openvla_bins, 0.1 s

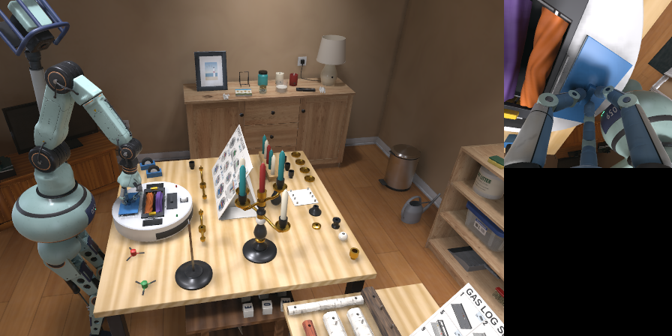R -531 137 1591, -19 84 50, -97 -7 -25, 17, tips 0 -13 146, 15 11 149, -15 11 149. Base. Camera 1080, 2 -85 -53

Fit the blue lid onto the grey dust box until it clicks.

128 130 129 128 128 128 4 128 128 128 128 128 128 128 128 128 128 128 128
